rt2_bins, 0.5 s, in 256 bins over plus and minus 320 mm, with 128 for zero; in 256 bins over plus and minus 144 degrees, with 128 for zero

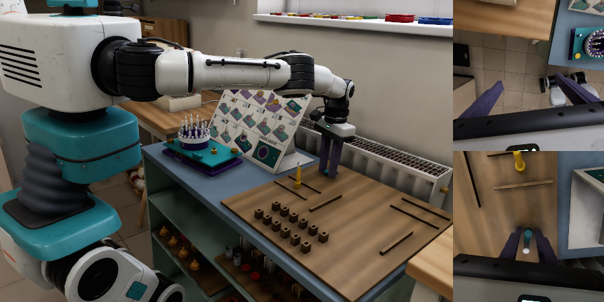R 588 -430 747, 0 0 -100, 51 86 0, 36. L 399 324 1007, 0 0 -100, 0 -100 0, 128. Base. Camera -358 -750 1236, 73 55 -41, 61 -79 1

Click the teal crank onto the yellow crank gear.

0 128 128 128 128 128 128 239 128 128 128 128 128 128 0 128 128 128
